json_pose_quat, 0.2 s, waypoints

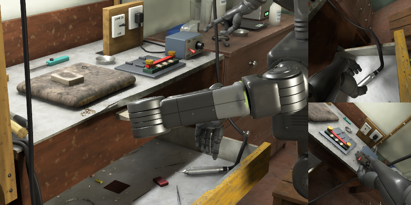R 363 -330 1018, -1 -1 -100, 100 -7 -1, 0, tips 33 78 95, 27 143 97, 6 40 64, -10 38 59, -21 38 54. L 296 -1 732, -4 15 -99, -50 85 15, 45, tips 15 -17 125, 21 -77 126, 4 -77 126, -12 -77 122, -28 -80 109. Base. Camera -160 1397 1458, 40 -84 -36, -90 -44 2
{"right": {"position": [0.363, -0.330, 1.018], "rotation": [0.000, 0.733, 0.680, -0.004], "gripper": 0.000, "thumb": [0.033, 0.078, 0.095], "index": [0.027, 0.143, 0.097], "middle": [0.006, 0.040, 0.064], "ring": [-0.010, 0.038, 0.059], "little": [-0.021, 0.038, 0.054]}, "left": {"position": [0.296, -0.001, 0.732], "rotation": [0.000, -0.261, 0.962, 0.078], "gripper": 0.045, "thumb": [0.015, -0.017, 0.125], "index": [0.021, -0.077, 0.126], "middle": [0.004, -0.077, 0.126], "ring": [-0.012, -0.077, 0.122], "little": [-0.028, -0.080, 0.109]}, "base": [0.000, 0.000, 0.000]}

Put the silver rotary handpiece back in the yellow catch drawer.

{"right": {"position": [0.363, -0.331, 1.018], "index": [0.027, 0.143, 0.098], "middle": [0.005, 0.041, 0.064], "little": [-0.021, 0.038, 0.055]}, "left": {"position": [0.296, -0.002, 0.776], "rotation": [-0.025, -0.259, 0.960, 0.108], "index": [0.021, -0.076, 0.126]}}
